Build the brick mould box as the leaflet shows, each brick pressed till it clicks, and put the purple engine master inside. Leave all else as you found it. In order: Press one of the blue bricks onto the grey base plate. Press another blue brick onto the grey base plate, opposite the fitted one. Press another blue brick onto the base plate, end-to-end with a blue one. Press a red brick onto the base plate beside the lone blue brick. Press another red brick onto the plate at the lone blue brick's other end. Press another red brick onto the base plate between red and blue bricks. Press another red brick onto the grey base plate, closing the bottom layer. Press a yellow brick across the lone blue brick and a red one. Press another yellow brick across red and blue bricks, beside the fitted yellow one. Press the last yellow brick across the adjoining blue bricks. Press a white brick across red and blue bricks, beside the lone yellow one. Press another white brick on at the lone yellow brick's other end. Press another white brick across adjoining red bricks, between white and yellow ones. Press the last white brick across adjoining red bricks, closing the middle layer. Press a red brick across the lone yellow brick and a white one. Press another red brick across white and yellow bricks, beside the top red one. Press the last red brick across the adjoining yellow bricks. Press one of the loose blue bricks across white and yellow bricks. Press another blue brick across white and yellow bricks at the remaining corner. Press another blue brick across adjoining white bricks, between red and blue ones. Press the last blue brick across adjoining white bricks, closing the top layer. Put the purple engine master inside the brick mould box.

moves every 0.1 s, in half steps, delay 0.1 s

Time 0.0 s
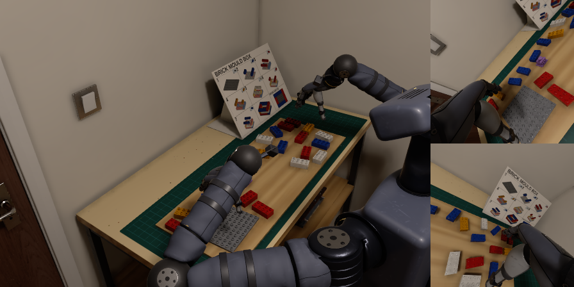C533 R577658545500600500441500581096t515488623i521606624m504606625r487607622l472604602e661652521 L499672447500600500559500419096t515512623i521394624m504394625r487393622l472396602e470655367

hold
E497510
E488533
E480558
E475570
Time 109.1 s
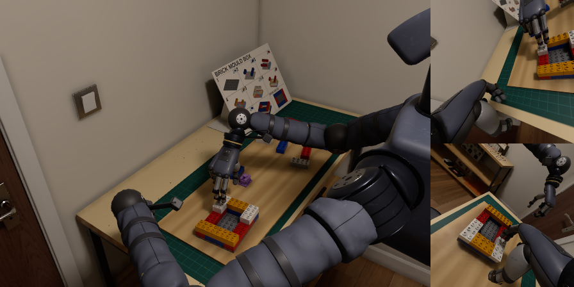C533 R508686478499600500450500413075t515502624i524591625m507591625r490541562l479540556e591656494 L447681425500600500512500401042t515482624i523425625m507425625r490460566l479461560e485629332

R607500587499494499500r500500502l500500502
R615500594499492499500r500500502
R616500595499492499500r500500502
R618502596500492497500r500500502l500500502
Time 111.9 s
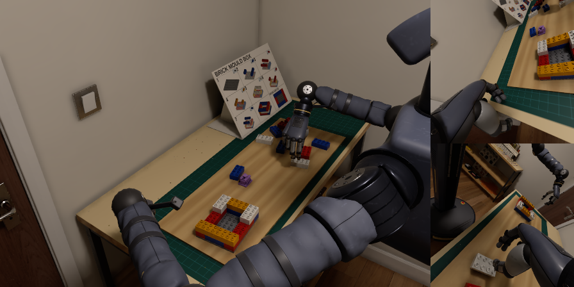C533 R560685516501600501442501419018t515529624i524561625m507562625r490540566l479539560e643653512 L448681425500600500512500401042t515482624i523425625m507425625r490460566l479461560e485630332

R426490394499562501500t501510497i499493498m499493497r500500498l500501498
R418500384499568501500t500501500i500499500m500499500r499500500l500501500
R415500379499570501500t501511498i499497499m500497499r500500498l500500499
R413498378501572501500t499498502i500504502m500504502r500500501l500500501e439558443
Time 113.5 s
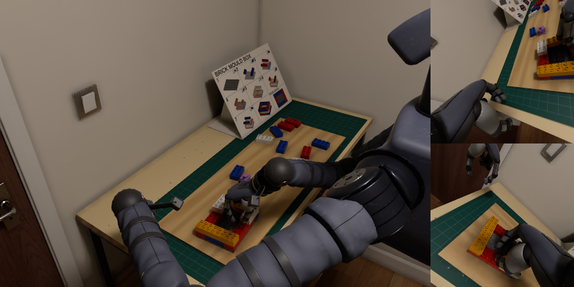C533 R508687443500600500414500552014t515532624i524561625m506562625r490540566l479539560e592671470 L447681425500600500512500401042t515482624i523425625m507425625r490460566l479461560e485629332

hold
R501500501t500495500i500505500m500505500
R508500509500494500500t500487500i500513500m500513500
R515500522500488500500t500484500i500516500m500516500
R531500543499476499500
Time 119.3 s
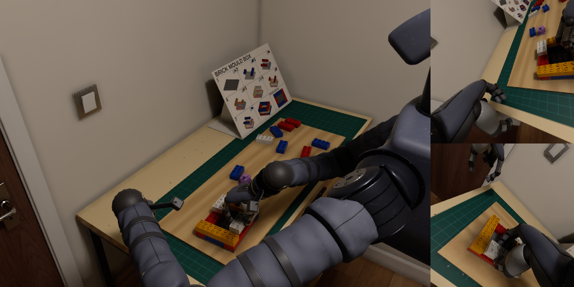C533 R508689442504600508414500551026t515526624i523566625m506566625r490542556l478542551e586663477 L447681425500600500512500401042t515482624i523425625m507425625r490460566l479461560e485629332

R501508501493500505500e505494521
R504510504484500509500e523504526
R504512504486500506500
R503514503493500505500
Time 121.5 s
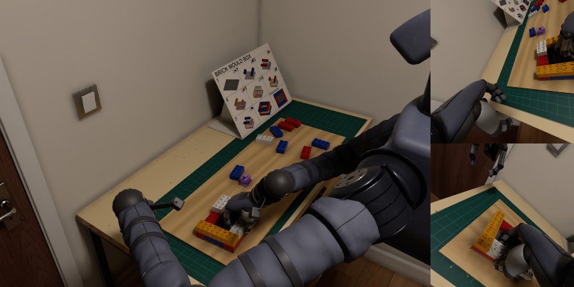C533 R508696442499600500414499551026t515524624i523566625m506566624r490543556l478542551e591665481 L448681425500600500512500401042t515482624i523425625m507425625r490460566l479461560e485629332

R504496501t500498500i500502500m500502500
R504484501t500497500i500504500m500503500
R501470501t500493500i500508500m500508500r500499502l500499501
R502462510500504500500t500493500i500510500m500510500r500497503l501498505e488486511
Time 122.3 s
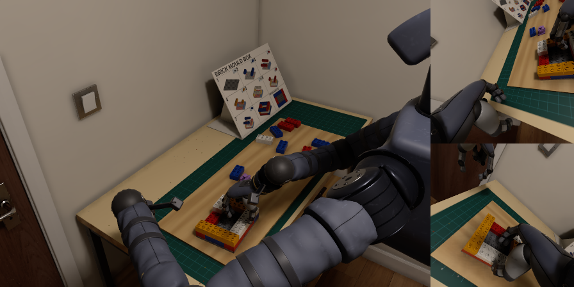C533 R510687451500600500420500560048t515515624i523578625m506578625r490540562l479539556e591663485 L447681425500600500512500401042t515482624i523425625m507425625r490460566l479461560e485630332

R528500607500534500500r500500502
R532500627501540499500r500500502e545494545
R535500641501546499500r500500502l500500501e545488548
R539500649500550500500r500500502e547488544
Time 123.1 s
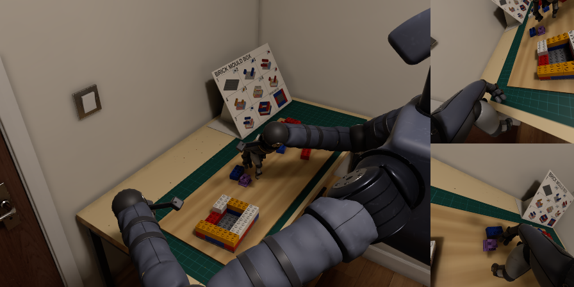C533 R525687507500600499470501595048t515515624i523578625m506578625r490540566l478539560e609659502 L447681425500600500512500401042t515482624i523425625m507425625r490460566l479461560e485629332

R539500649503548500500e513478525
R540500648503548500500e504474525
R537498645501548501500e493470523
R533500631500544500500e484470518
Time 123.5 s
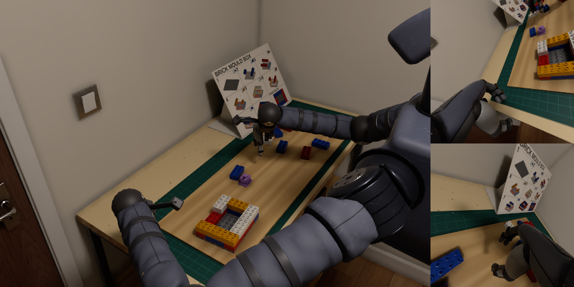C533 R534687544500600500511500599048t515515624i523578625m506578625r490540566l478539560e611654508 L447681425500600500512500401042t515482624i523425625m507425625r490460566l479461560e485629332

R528500616501538499500e478468515
R521502594503530500500
R517508571503524500500
R511528547501516501500
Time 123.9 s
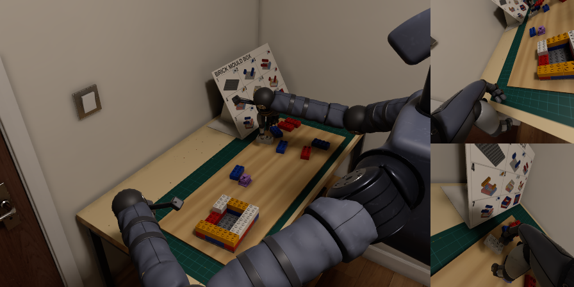C533 R539688564500600499533500594048t515515624i523578625m506578625r490540566l478539560e605647511 L447681426500600500512500401042t515482624i523425625m507425625r490460566l479461560e485630332

R507542528501508501500
R502532513503504500500
hold
hold
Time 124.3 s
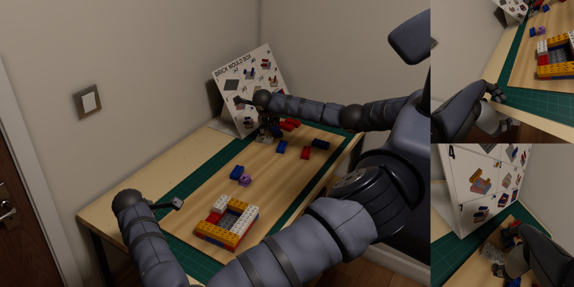C533 R541694569500600500539500592048t515515624i523578625m506578625r490540566l478539560e603648509 L447681426500600500512500401042t515482624i523425625m507425625r490460566l479461560e485630332

hold
R501516499t500504500i500496500m500496500
R500532500t500505500m500495500
R500528500t500505500i500496500
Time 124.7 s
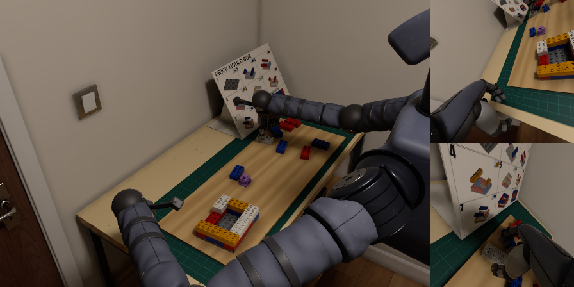C533 R541697569500600500539500592045t515516624i523576625m506576625r490540566l478539560e603648509 L447681425500600500512500401042t515482624i523425625m507425625r490460566l479461560e485630332

R500516500t500504500i500496500m500495500
Rt500504500i500496500m500495500
Ri500496500m500495500
Rt500503500i500496500m500495500
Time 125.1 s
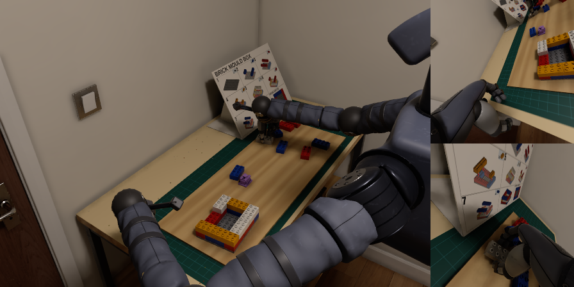C533 R540700569500600501539499592033t515522624i523570625m506569625r490540566l478539560e603649508 L447681425500600500512500401042t515482624i523425625m507425625r490460566l479461560e485630332

R500494497t500504500i500496500m500495500
R497464492500496500500i500496500m500495500
R492432482500492500500t500499500i500496500m500501500
R484428461500486500500t501506499i500498500m500497499
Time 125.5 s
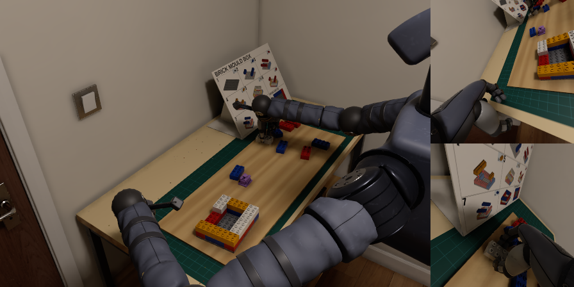C533 R540695568500600501537499593029t515523625i523567625m506566626r490540566l478539560e604648509 L447681426500600500512500401042t515482624i523425625m507425625r490460566l479461560e485630332

R474446442499480499500t502519495i499494498m499492496r500500498l501501498e510498504
R464472420499472499500t503530490i499489496m499486494r500500497e508508497
R455490404500466500500t503531489i498486495m499485494l501500497e505518488
R446500386499460499500i498485495m500485494r500500497l501500497
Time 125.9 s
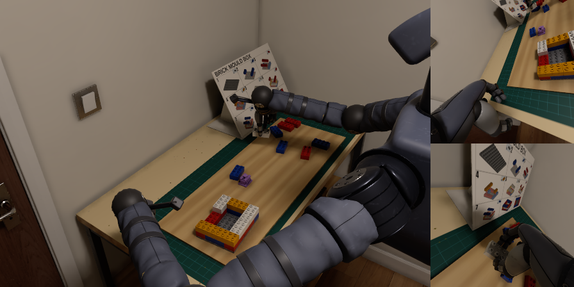C533 R533685554500600501520499598026t515525624i524566625m506566625r490540563l479540558e606650509 L447681425500600500512500401042t515482624i523425625m507425625r490460566l479461560e485629332

R441500373497454500500r500500497
R438500365499452501500l500500498
R438500365500452500500r500500497l500500498e474516475
R438500365499452499500e467510474
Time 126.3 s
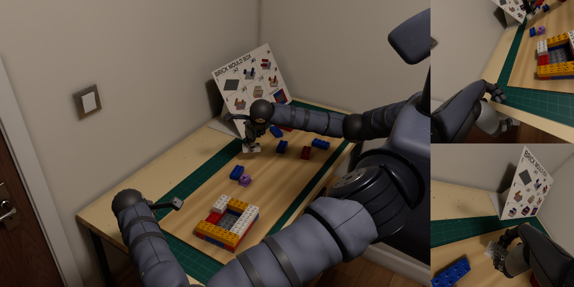C533 R520685526500600501486499599026t515525624i523566625m507566625r490540560l479539555e602655503 L447681425500600500512500401042t515482624i523425625m507425625r490460566l479461560e485629332

R437500366497452500500r500501497l500501498e463508470
R437500366499452501500e458506466
R438500365500452500500e454504462
R438500365500452500500t502529490r500501499l500501499e451500459
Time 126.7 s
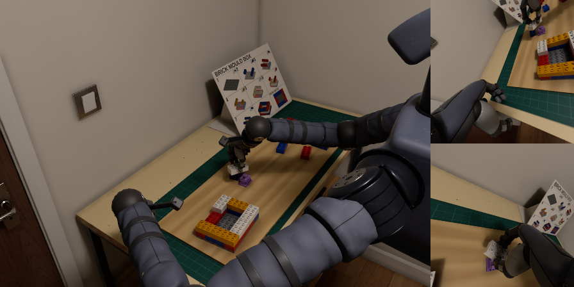C533 R507685496500600500451500587026t515526624i523566625m507566625r490541557l479540553e593656495 L447681425500600500512500401042t515482624i523425625m507425625r490460566l479461560e485630332

R440500369499452501500e451496456
R446500380497456500500e455494457
R453500397499462501500r499501499l500501499e457490461
R461500417499470501500e462478480
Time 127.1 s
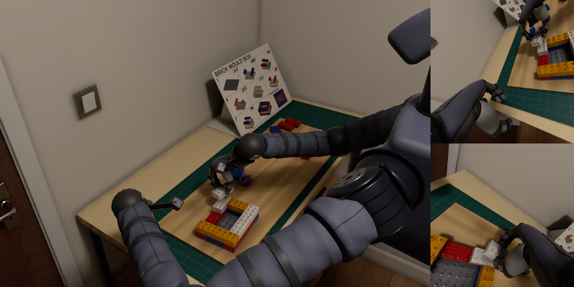C533 R494685468501600500425500566026t515525624i523566625m507566625r490542557l478541552e583655486 L447681425500600500512500401042t515482624i523425625m507425625r490460566l479461560e485629332

R471502434500476500500e466468496
R480506456500484500500e476474500
R489512477499492501500e489486501
R495508490497496500500e496494502
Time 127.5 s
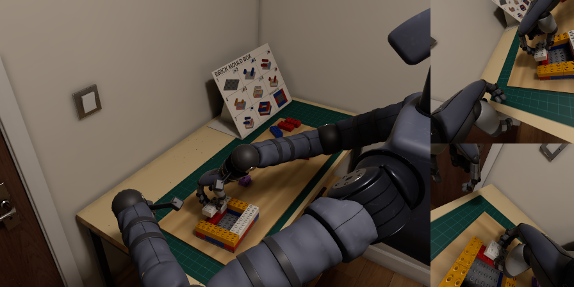C533 R488686456500600501415500553026t515525624i523566625m507566625r490542556l478542551e577650485 L447681425500600500512500401042t515482624i523425625m507425625r490460566l479461560e485629332

R500502497e499498501
hold
hold
R499508499508498497500e489484501
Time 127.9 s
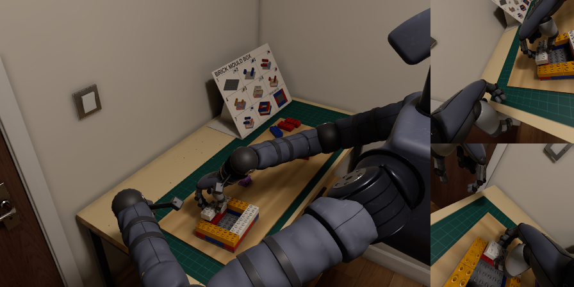C533 R488687455501600501415500552026t515525624i523566625m507566625r490542556l478542551e577649485 L447681425500600500512500401042t515482624i523425625m507425625r490460566l479461560e485629332

R498514496515496492500e477470499
R498510496512496492500e480474498
R498506496504498498500e490482505
R501506501492500506500e504488520
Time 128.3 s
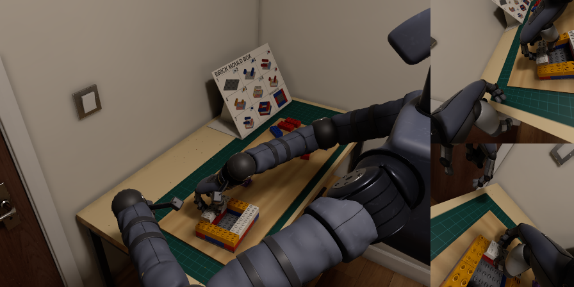C533 R487689454504600507413500550026t515525624i523566625m507566625r490542556l478542551e573644486 L447681425500600500512500401042t515482624i523425625m507425625r490460566l479461560e485629332

R503510505484500509500e517494529
R505512507486500506500e515500522
R503512503
R501514501499500501500
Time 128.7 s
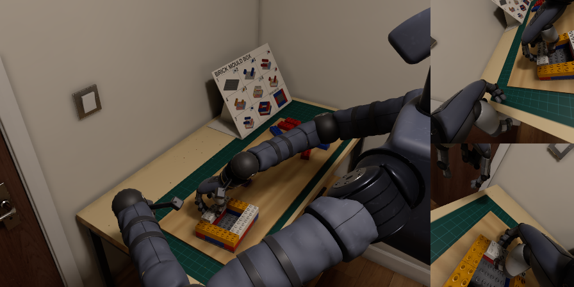C533 R488692455500600499413500550026t515525624i523566625m507566625r490542556l478542551e576644490 L447681425500600500512500401042t515482624i523425625m507425625r490460566l479461560e485629332

R500512500
hold
R501506501
hold
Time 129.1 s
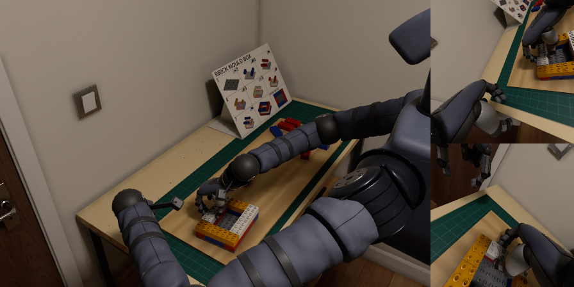C533 R488692455499600499413499550026t515525624i523566625m507566625r490542556l478542551e576644490 L448681425500600500512500401042t515482624i523425625m507425625r490460566l479461560e485629332

hold
R499506501
R497504503
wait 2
R500504500500502500500
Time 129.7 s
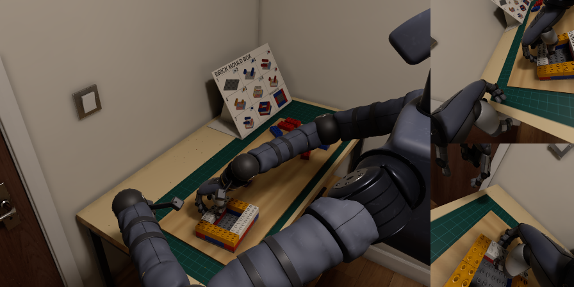C533 R487693455499600499413500550026t515525624i523566625m507566625r490542556l478542551e576644490 L447681425500600500512500401042t515482624i523425625m507425625r490460566l479461560e485629332

hold
hold
R500516500
R500530500
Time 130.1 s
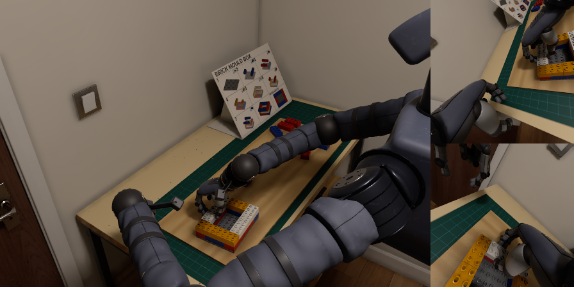C533 R487693455499600499414499551026t515525624i523566625m507566625r490542556l478542551e576645489 L448681425500600500512500401042t515482624i523425625m507425625r490460566l479461560e485629332

R500536500
R500540503500500497500
R499538501
R501532501
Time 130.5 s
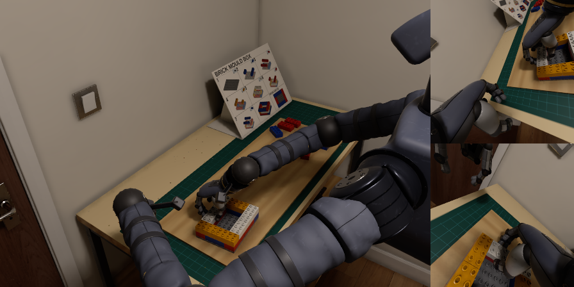C533 R487696455498600499414499551025t514525624i523565624m507565624r490542556l478542551e577646488 L448681425499600500512500401042t515482624i523425625m507425625r490460566l479461560e485629332

R501526501
hold
hold
hold
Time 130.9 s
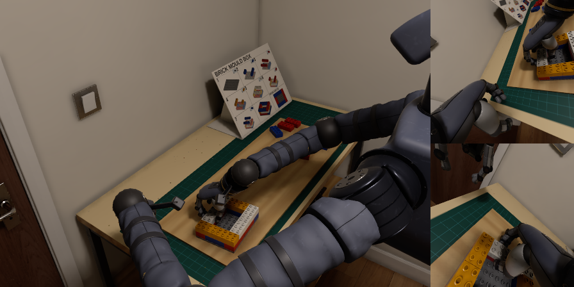C533 R487696455498600499414499551025t514524624i523565624m507565624r490542556l478542551e577646488 L448680425499600500512500401042t515482624i523425625m507425625r490460566l479461560e485629332

R501512501t502516496i499493498m499493498e498490506
R501502501t500501500i500500501m500499500e495484509
R501500501t500498500i500501500m500501500
R501496501t500498500i500503500m500503500
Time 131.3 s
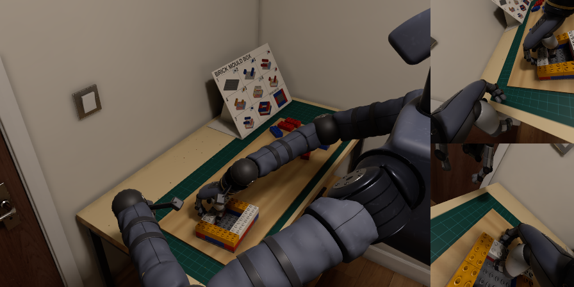C533 R487696455499600499414500551029t514522624i523566625m507566624r490542556l478542551e576644490 L447681425500600500512500401042t515482624i523425625m507425625r490460566l479461560e485630332

R503482500t500497500i500504500m500504500
R501468501t500493500i500508500m500509500r500499502l500499501
R503462508t500486500i500516501m500516501r501497503l501498505
R509464516t501480500i501523501m500523501r500499506l500499503
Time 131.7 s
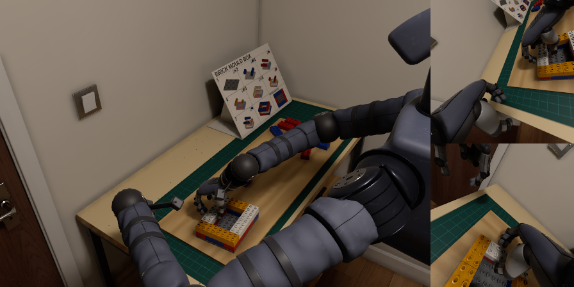C533 R488690455499600499414500551046t514515624i523576625m507576625r490541558l478541553e576642491 L447681425500600500512500401042t515482624i523425625m507425625r490460566l479461560e485629332

R519478533r500499504l501498505
R528490549500502500500m499511500r500500503l501499504
R540498570i500503499r500500502e546494551
R549500586500502500500r500500502e560490562
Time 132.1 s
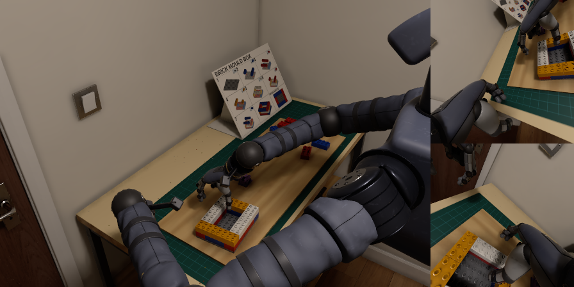C533 R494687466499600499414500552079t515500624i524593626m506594626r490540563l479539558e583641500 L447681425500600500512500401042t515482624i523425625m507425625r490460566l479461560e485629332

R559500606500504500500r500500502l500500502e576490568
R568500619r500500502e592490568
R574500630500504500500r500500502e605486566
R577502636499504499500e607480557
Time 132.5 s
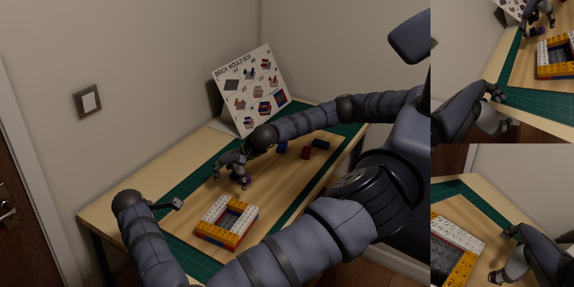C533 R508687491499600500416499554080t515499624i524594625m506594626r490540565l479539560e602638514 L447681425500600500512500401042t515482624i523425625m507425625r490460566l479461560e485629332

R579500637500504497500e606476549
R578498638501504499500e603472538
R578500638500506500500e598472528
R578500638500506500500e592472520
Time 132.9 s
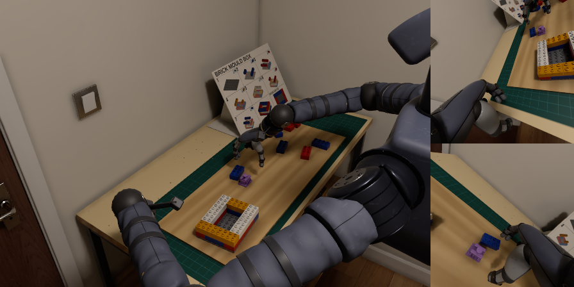C533 R525687522500600500418500557080t515499624i524594625m506594626r490540566l479539560e625632523 L447681425500600500512500401042t515482624i523425625m507425625r490460566l479461560e485629332

R579500640500504500500e582472514
R579500640500504500500e570472509
R578500638500504500500e557474505
R576500637500504500500e547478501
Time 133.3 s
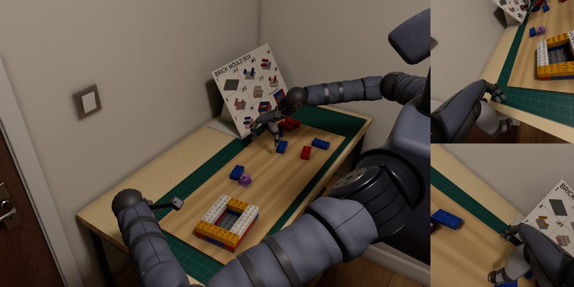C533 R542687552500600499419500559080t515499624i524594625m506594626r490540566l479539560e641626525 L448681425500600500512500401042t515482624i523425625m507425625r490460566l479461560e485629332

R574498633503506500500e531482501
R571498625
R562500608500504500500
R552502592
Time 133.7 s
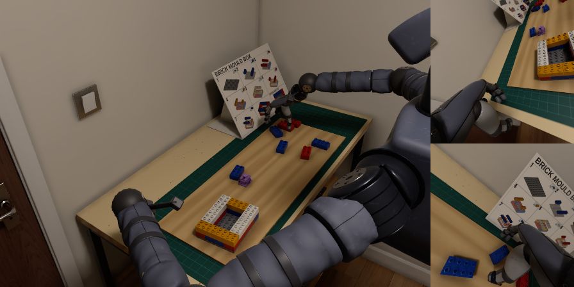C533 R557687579500600499422500562080t515499624i524594625m506594626r490540566l479539560e645624525 L448681425500600500512500401042t515482624i523425625m507425625r490460566l479461560e485629332

R541504574501502499500
R532510558
R521528537
R513542522501502501500
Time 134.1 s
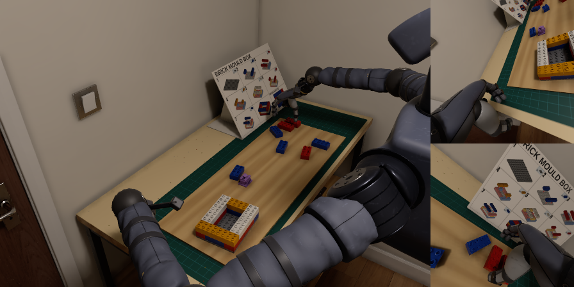C533 R565690592500600500422501563080t515499624i524594625m506594626r490540566l479539560e641626525 L447681425500600500512500401042t515482624i523425625m507425625r490460566l479461560e485629332

R506532511
hold
hold
hold
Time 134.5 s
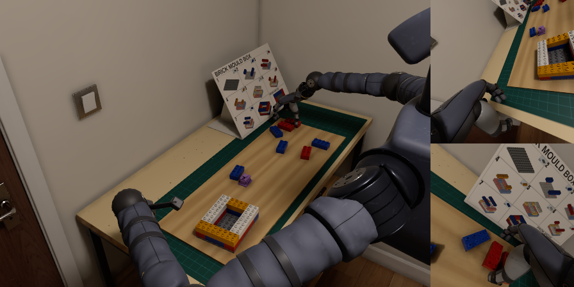C533 R566694594500600500423500563080t515499624i524594625m506594626r490540566l479539560e640628525 L447681425500600500512500401042t515482624i523425625m507425625r490460566l479461560e485629332

hold
R500516500t500505500i500495500m500496500
R500532500t500506500i500494500
R500530500t500506500i500494500m500495500
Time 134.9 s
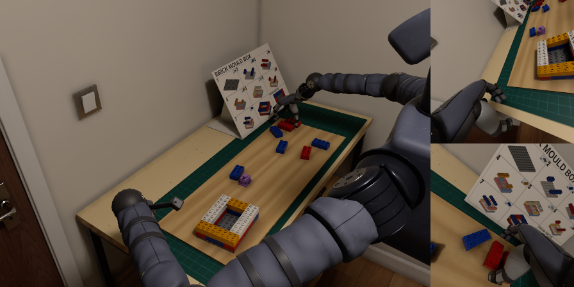C533 R565698594500600500423500563073t515503624i524590625m506592626r490540566l479539560e639629524 L447681425500600500512500401042t515482624i523425625m507425625r490460566l479461560e485629332

R500516500t500506500i500494500m500495500
Rt500506500i500494500m500495499
Rt500505500i500494500m500495500
Rt499500500i500499500m500495500
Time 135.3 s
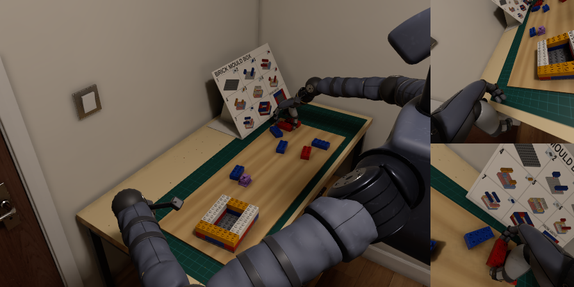C533 R565700594500600500423500563062t515508624i524584625m506586625r490540566l479539560e638630524 L447681425500600500512500401042t515482624i523425625m507425625r490460566l479461560e485629332

R501494499m500495500
R497462492t500502500i500499500m501500500
R492432482500498500500t501515499i499493500m500496499r500500499l500500499e529462510
R484430467t502527497i499488499m500490498r500500497l501500497
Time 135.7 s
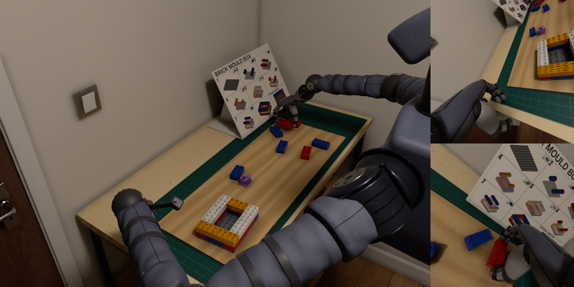C533 R564690591500600500422499563059t515509624i524583625m506584625r490540565l478539559e642626525 L447681426500600500512500401042t515482624i523425625m507425625r490460566l479461560e485629332

R474450448t503534494i499483498m499485497
R463474427499498499500m500485497r500500497
R454492411499496499500t502533494i499481498m500483497r500500497l501500497
R443500393500496500500
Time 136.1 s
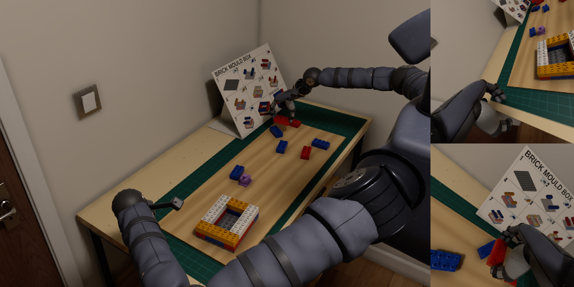C533 R557685577500600500421500562058t515510624i524583625m507583625r490540562l479539556e646623526 L447681425500600500512500401042t515482624i523425625m507425625r490460566l479461560e485629332

R437502378500496500500r500500497
R433500368500496500500t503534493i498483498r500501497l500500498e477508501
R431498367499496499500
R428500367497494500500m499484496r500501498l500500498
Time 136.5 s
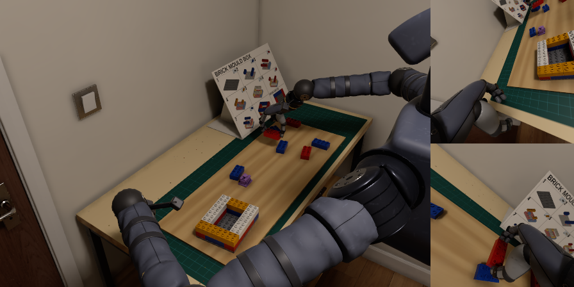C533 R543685549500600501419500559057t515510624i524582625m507583625r490540558l479539554e642625526 L448681425500600500512500401042t515482624i523425625m507425625r490460566l479461560e485629332

R430502365
R431500367500496500500e429524493
R431500367500494500500r499501499l500501499e419522489
R430500365499494499500e410526481
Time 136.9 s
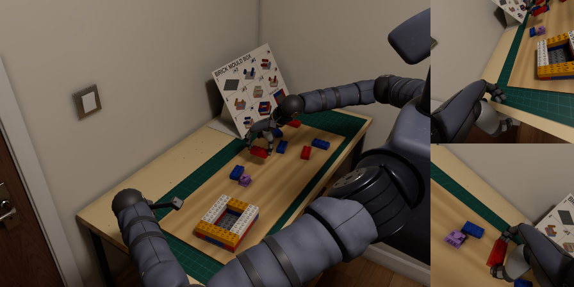C533 R527685520500600500417500556057t515510624i524582625m506583625r490541557l479540552e627631524 L447681426500600500512500401042t515482624i523425625m507425625r490460566l479461560e485629332

R430500365499496499500e399528472
R433500368500496500500r500501499l500501499e400526465
R436500373500496500500e401524458
R442500387500496500500e409518454
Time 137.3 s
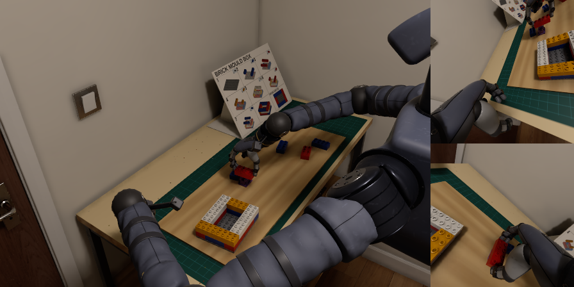C533 R511686488500600500415500553057t515510624i524582625m506583625r490542556l478541551e605637516 L447681425500600500512500401042t515482624i523425625m507425625r490460566l479461560e485629332

R450500402500496500500e422514455
R461500423500496500500e440510460
R470500441e453506466
R479500460
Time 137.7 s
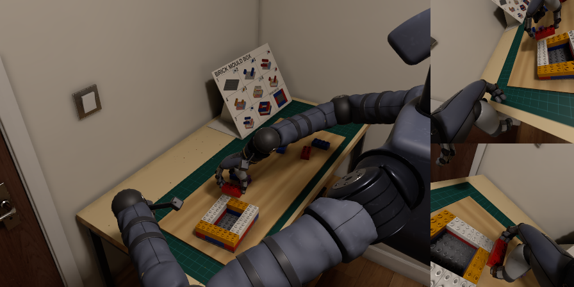C533 R503686472501600500414500552057t515510624i524582625m506583625r490542556l478541551e591639507 L447681425500600500512500401042t515482624i523425625m507425625r490460566l479461560e485629332

R489500477
R497500489
hold
hold
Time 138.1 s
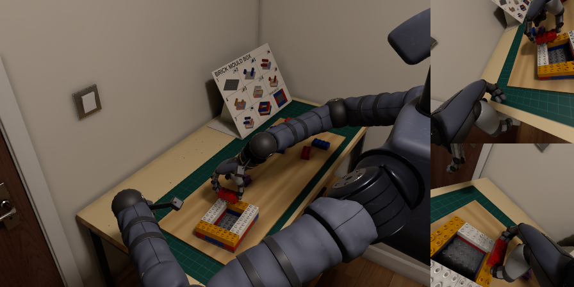C533 R502686470501600500414500552057t515510624i524582625m506583625r490542556l478541551e588639505 L447681425500600500512500401042t515482624i523425625m507425625r490460566l479461560e485629332

R501506501498500506500
R501512501495500509500
R501514501
R500510503
